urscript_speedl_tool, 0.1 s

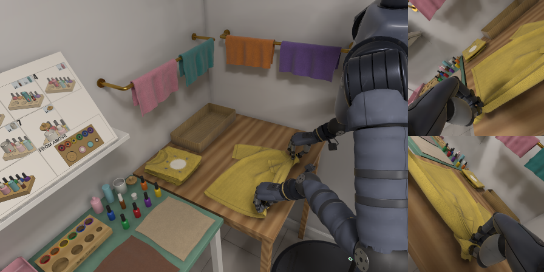R 325 816 959, -23 97 12, -95 -25 21, 0, tips 16 33 123, 21 47 125, 4 44 124, -13 47 121, -28 49 109. L 149 789 676, -14 99 9, 82 16 -55, 0, tips 14 -41 123, 22 -51 126, 4 -47 125, -12 -47 122, -27 -49 110. Base. Camera 858, -5 58 82, 100 8 0

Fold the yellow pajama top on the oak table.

speedl(in_tool([0.020, -0.056, 0.021, 0.10, -0.05, -0.12]), a=5) # right
rq_move(255) # right
set_thumb([0.000, 0.000, 0.000]) # right
set_index([0.000, 0.000, 0.000]) # right
set_middle([0.000, 0.000, 0.000]) # right
set_ring([0.000, 0.000, 0.000]) # right
set_little([0.000, 0.000, 0.000]) # right
speedl(in_tool([-0.002, 0.001, 0.070, -0.27, -0.08, 0.01]), a=5) # left
rq_move(255) # left
set_thumb([0.000, 0.000, 0.000]) # left
set_index([0.000, 0.000, 0.000]) # left
set_middle([0.000, 0.000, 0.000]) # left
set_ring([0.000, 0.000, 0.000]) # left
set_little([0.000, 0.000, 0.000]) # left
set_base([0.000, 0.000, 0.00])
